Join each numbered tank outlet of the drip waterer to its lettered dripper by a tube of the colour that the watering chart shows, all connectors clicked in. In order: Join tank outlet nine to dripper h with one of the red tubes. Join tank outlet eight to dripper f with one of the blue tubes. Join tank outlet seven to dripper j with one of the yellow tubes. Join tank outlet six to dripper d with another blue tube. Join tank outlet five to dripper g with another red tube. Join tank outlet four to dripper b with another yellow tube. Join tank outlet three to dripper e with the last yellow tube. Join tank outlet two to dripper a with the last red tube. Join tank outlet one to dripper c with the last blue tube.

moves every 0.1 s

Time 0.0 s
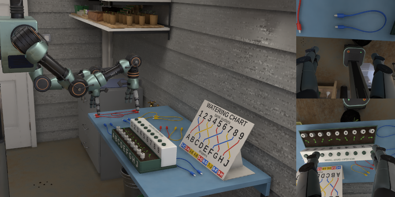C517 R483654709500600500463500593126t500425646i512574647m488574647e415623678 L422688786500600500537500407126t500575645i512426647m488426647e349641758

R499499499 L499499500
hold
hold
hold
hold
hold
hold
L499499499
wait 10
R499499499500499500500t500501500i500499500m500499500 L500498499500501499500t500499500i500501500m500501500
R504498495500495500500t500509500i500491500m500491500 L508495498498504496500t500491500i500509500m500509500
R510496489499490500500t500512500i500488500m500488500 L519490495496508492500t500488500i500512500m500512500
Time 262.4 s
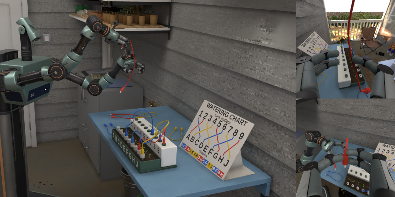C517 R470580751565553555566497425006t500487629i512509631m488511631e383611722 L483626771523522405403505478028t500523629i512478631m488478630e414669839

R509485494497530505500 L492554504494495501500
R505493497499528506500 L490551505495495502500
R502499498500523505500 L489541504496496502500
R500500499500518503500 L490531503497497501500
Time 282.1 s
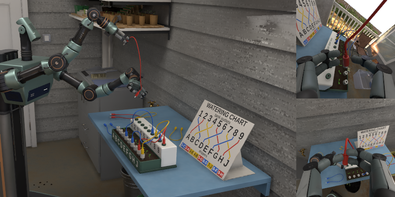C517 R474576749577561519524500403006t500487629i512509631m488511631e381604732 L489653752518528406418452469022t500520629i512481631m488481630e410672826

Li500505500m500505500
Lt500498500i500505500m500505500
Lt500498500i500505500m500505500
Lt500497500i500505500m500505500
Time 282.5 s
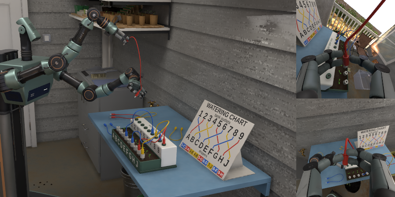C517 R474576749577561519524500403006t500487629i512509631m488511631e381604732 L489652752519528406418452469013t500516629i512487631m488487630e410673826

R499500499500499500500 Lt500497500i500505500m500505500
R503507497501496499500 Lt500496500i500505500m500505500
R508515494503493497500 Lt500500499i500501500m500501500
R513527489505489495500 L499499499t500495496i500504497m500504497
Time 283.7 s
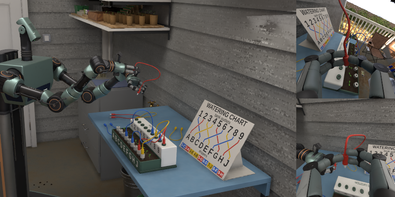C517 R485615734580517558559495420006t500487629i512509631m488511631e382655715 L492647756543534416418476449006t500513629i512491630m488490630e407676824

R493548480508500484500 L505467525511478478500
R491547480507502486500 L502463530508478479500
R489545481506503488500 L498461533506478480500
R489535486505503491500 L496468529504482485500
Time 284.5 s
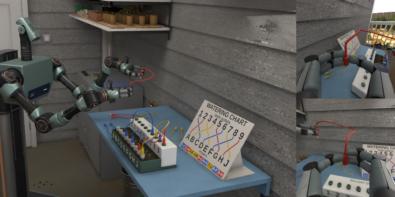C517 R480639724584492554554492416006t500487629i512509631m488511631e366684712 L494628773581519445442510419006t500513629i512491630m488490630e402681819

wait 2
L498499500
hold
R499499502
hold
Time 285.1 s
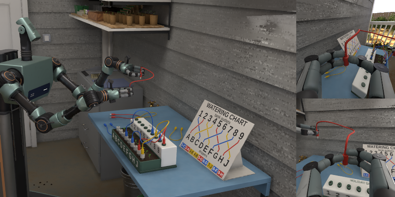C517 R480639724584492554554492416006t500487629i512509631m488511631e366684712 L494628773581519444442510419006t500513629i512491630m488490630e402681819

hold
hold
B503497496
B511488486
B522476472
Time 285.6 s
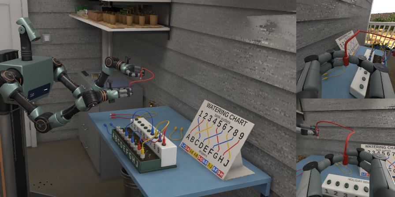C517 R479638719585492552551491415006t500487629i512509631m488511631e365684710 L494627767579519442440509421006t500513629i512491630m488490630e403681815

B531466461
B536460455
B536460455
B529468463
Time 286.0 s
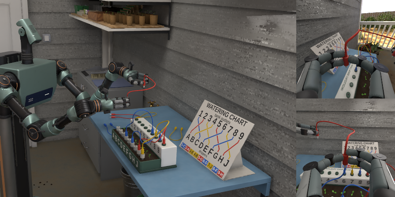C517 R479640675591492541541492409006t500487629i512509631m488511631e363684685 L499629721572520433431510429006t500513629i512491630m488490630e413681785

B519479475
L495496510499500500500
L498497509
hold
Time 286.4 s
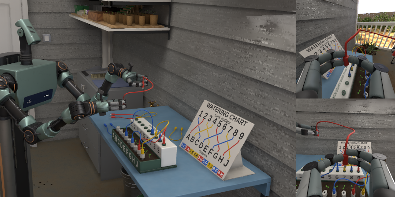C517 R476638668592492539538491408006t500487629i512509631m488511631e362685676 L498628714570520431429510430006t500513629i512491630m488490630e416681774

hold
hold
hold
hold
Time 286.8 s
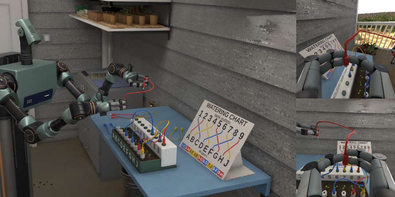C517 R476639667592492539538492408006t500487629i512509631m488511631e362684676 L498628713570520431429510431006t500513629i512491630m488490630e416681775

hold
hold
hold
hold
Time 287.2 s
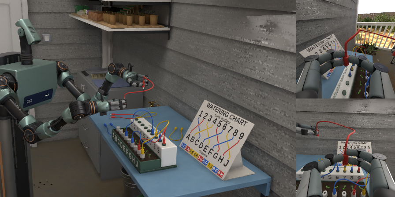C517 R476639668592492539538492408006t500487629i512509631m488511631e362684676 L498628713570520431429509431006t500513629i512491630m488490630e416681774

R499509499 L499509501500500499500
R498521500500499500500 L498520503500500498500
R497536500 L497533506499500498500
R497546499499499500500 L497542507499501498500
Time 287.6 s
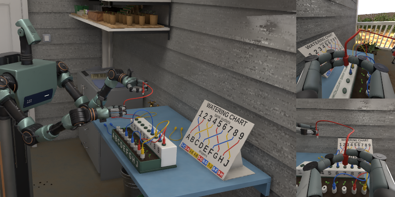C517 R476649667592492540539492408006t500487629i512509631m488511631e359687677 L498638715570518431429510431006t500513629i512491630m488490630e412687777

R495555498 L497551509
R493560498500499500500 L497556510501500500500
R493561498501500500500 L495558507
R497557499501501500500 L496557500499500500500
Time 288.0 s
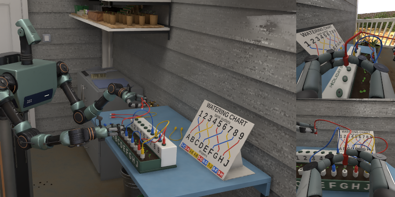C517 R474674666591492540539492408006t500487629i512509631m488511631e352695679 L497661717570518431429511431006t500513629i512491630m488490630e402698786

R513545504501502500500 L506550489
R528528510 L517537480498499501500
R534513515 L522523477
R530508516 L521515478
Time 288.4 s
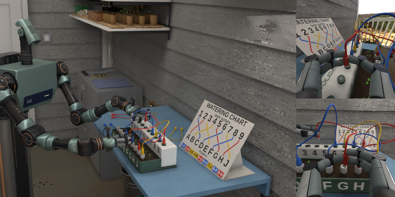C517 R485686670592492539538493408006t500487629i512509631m488511631e357691681 L504676709570517431429509430006t500513629i512491630m488490630e398700784

R522503514 L515507483
R514500512499500501500 L509504487
R506499507 L504502494
hold
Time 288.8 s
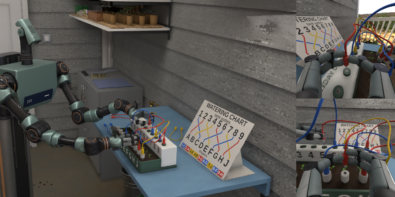C517 R491686674592493539538492408006t500487629i512509631m488511631e363686683 L507678705570517431429509430006t500513629i512491630m488490630e401697780

L499498500
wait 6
R498499500
hold
hold
hold
